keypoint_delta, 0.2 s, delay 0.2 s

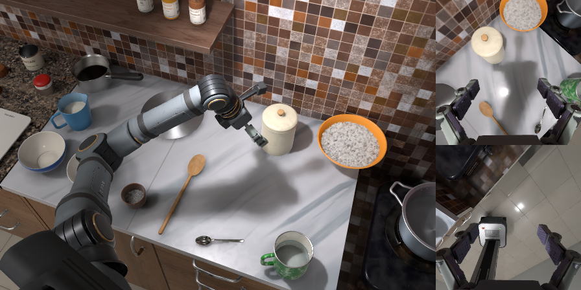R 419 1024 165, 0 100 0, 41 0 -91, 106. L 71 931 728, 44 87 22, 45 0 -89, 106. Camera 1179, -2 81 59, 100 3 0

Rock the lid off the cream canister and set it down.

R500500500499499500499500500 L504502497506496503505497502
